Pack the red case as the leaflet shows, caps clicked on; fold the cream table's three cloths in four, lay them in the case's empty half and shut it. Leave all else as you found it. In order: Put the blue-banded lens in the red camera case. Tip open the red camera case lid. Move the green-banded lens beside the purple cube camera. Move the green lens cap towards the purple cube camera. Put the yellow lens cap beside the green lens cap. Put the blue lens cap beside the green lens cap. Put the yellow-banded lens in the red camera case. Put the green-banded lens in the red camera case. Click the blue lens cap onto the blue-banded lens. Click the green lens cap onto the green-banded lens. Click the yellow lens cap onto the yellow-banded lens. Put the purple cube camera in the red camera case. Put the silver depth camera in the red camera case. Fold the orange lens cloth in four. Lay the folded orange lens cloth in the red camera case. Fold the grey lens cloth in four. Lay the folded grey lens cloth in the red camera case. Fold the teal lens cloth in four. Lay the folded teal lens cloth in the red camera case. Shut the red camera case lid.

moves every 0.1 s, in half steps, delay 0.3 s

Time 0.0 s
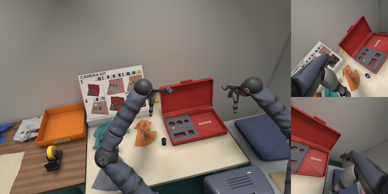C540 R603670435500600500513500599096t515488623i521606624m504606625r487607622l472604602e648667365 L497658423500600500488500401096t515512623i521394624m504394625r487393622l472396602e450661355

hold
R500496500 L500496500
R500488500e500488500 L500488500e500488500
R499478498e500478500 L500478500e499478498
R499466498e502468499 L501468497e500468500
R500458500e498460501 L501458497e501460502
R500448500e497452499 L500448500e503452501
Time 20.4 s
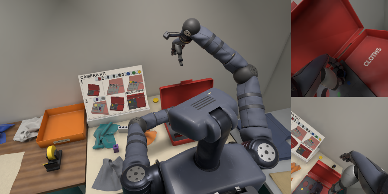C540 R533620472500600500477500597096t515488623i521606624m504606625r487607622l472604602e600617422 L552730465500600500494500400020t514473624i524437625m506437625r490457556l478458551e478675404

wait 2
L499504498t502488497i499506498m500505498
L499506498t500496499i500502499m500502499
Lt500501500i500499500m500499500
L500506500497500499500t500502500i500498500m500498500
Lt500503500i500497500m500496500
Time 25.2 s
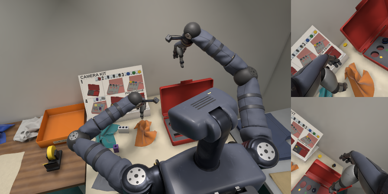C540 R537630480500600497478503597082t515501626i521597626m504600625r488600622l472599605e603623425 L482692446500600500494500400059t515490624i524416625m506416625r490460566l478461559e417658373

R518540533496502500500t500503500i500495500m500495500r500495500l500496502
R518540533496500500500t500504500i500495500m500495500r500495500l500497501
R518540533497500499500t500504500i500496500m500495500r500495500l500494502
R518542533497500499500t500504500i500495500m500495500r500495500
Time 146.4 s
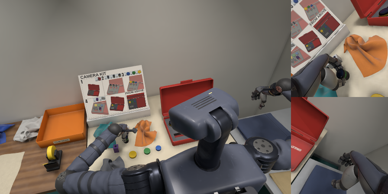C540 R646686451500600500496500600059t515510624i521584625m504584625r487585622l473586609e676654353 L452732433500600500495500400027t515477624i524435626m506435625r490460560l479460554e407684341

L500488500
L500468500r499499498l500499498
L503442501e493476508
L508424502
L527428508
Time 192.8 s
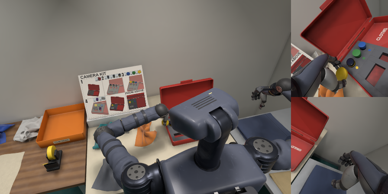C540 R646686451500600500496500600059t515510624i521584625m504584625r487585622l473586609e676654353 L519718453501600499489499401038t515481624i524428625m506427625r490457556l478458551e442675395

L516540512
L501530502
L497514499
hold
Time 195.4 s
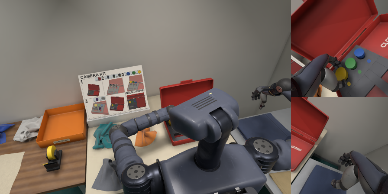C540 R646686450500600500496500600059t515510624i521584625m504584625r487585622l473586609e676654353 L528729460500600501495501400037t514480624i524429625m506428625r490457556l478458551e453680398

L499514498
L499516498
hold
hold
L499516498
L499518498
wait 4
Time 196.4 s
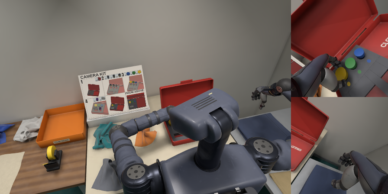C540 R646686450500600500496500600059t515510624i521584625m504584625r487585622l473586609e676654353 L528730460500600501495501400037t514480624i524428625m505428625r490457556l478458551e453681398

hold
L499516498t505468490i498517496
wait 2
L499512498
L499506498
L500500500
L500496500
L499490498
L500488500
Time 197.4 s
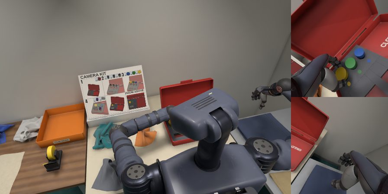C540 R646686450500600500496500600059t515510624i521584625m504584625r487585622l473586609e676654353 L528729460500600500495500400037t515480624i524428625m505428625r490457556l478458551e453680398

L500492500
hold
L500498500
hold
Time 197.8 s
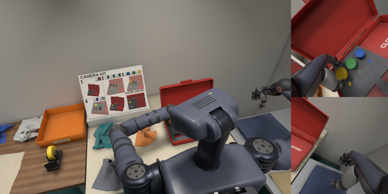C540 R646686450500600500496500600059t515510624i521584625m504584625r487585622l473586609e676654353 L528728460500600500495500400037t516480624i524428625m505428625r490457556l478458551e453680399

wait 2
L500504500t502468490
L500508500
L499508498
hold
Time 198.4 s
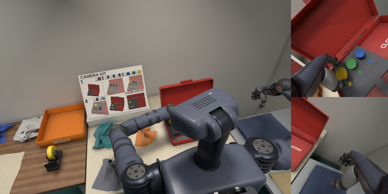C540 R646686451500600500496500600059t515510624i521584625m504584625r487585622l473586609e676654353 L528728460500600500495500400037t516480624i524428625m505428625r490457556l478458551e453680399

hold
hold
Lt500483497i498509498m501508498
Lt500499500i500501500m500501500
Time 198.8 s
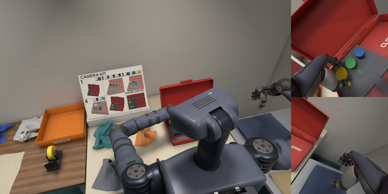C540 R646686451500600500496500600059t515510624i521584625m504584625r487585622l473586609e676654353 L528729460500600500495500400037t516480624i524428625m505428625r490457556l478458551e453680398

Lt500501500i500499500m500499500
Lt500502500i500497500m499497500
Lt500502500i500496500m500496500
Lt500506500i500492500m500492500r500501502l500501501
Lt500504500i500494500m501495500r501503503l501503503
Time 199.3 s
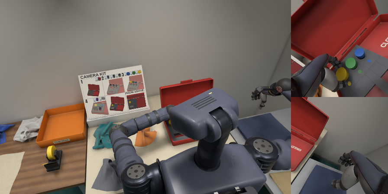C540 R646686451500600500496500600059t515510624i521584625m504584625r487585622l473586609e676654353 L528729460500600500495500400042t516483625i524426626m506426626r490457556l478458551e453680398

L500500500r500502506l500501504
Lr500501504l501502504
Lt500499500r500500503l501501506
Lr500500502
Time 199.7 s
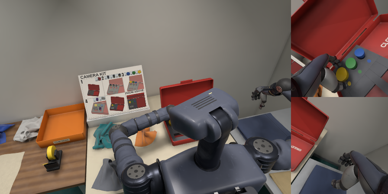C540 R646686451500600500496500600059t515510624i521584625m504584625r487585622l473586609e676654353 L528729460500600500495500400053t515488625i524420626m506420626r490459558l478460553e453680398

Lr500500502l500499503
Lr500500502l500500501
Lr500500502
Lr500500502
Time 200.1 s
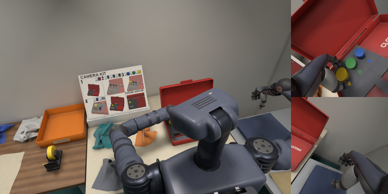C540 R646686451500600500496500600059t515510624i521584625m504584625r487585622l473586609e676654353 L528729460500600500495500400052t515487625i524419626m506420626r490460564l478461559e453680398

L500486500i500501500r500500502
L501460497
L487444489t500497500i499502500m500502500
L460442476500498500500t500492499i499504499m500504499r500500498l500499499
L434456465500496500500t500499500i500501500m500501500r500500501l501500500e434476474
L416476459500496500500r500500501e423482462
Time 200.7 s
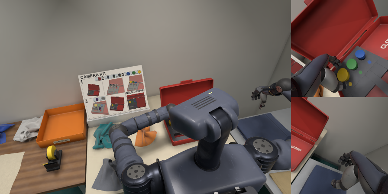C540 R646686451500600500496500600059t515510624i521584625m504584625r487585622l473586609e676654353 L528723459500600500495500400052t515487625i524420626m506420626r490460566l478461559e452677399

L408492456498496501500m500499500r500500501e419492450
L406498455497494499500e419496442
L407500454e422494435
L407498454500496500500
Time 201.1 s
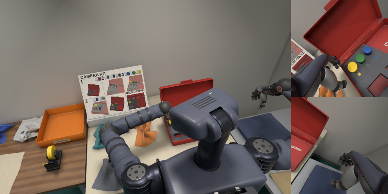C540 R646686450500600500496500600059t515510624i521584625m504584625r487585622l473586609e676654353 L515716453500600501497501400047t515484625i524421625m506422625r490460566l479461559e441674394

L407498454498494501500t500499500i500501500
L406498455498494501500
L406498455m500501500
L407498454500496500500
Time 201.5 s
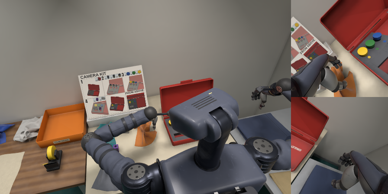C540 R646686451500600500496500600059t515510624i521584625m504584625r487585622l473586609e676654353 L493715442501600500502500400049t515485625i524421626m506421625r490460566l479461559e420673376

L407498454500494500500e452476406
L407498454e460470404
L408498456498496501500i500501500
L407500454500494500500
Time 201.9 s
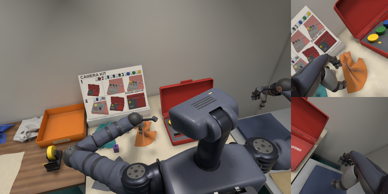C540 R646686451500600500496500600059t515510624i521584625m504584625r487585622l473586609e676654353 L473715432501600500505500400047t515484625i524422626m506422625r490460566l479461559e407669355

L410514455
L415532460500498500500
L428542468
L452536478
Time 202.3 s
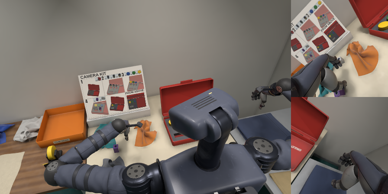C540 R646686451500600500496500600059t515510624i521584625m504584625r487585622l473586609e676654353 L452715422500600500509500400047t515484625i524423626m506422625r490460566l479461559e401664333

L474524489
hold
hold
hold
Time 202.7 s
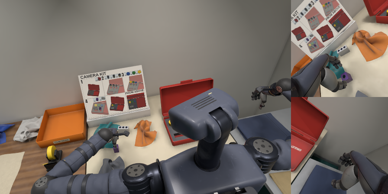C540 R646686450500600500496500600059t515510624i521584625m504584625r487585622l473586609e676654353 L440722416500600500509500400047t515484625i524423626m506422625r490460566l479461559e401662323

L500500500
hold
L500506500
L500514500
L502522499
L500526500
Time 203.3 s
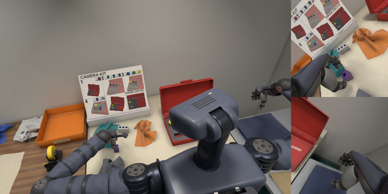C540 R646686450500600500496500600059t515510624i521584625m504584625r487585622l473586609e676654353 L439723416500600500509500400047t515484625i524423626m506422625r490460566l479461559e401661322

L499526498
L499526498
L500520500
L500512500
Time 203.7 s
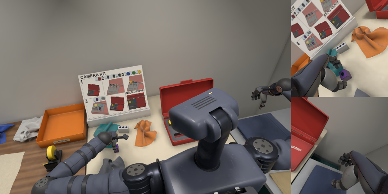C540 R646686450500600500496500600059t515510624i521584625m504584625r487585622l473586609e676654353 L439727416500600500509500400047t515484625i524423626m506422625r490460566l479461559e401663323

L500506500
hold
hold
hold
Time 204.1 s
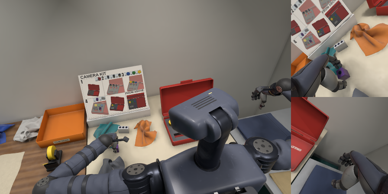C540 R646686451500600500496500600059t515510624i521584625m504584625r487585622l473586609e676654353 L439732416500600500509500400047t515484625i524423626m506422625r490460566l479461559e401664324

Lt500495500i500506500m500505500
hold
Lt500495500i500506500m500505500
Lt499495500i500506500m500505500
Lt499495500i500506500m500505500
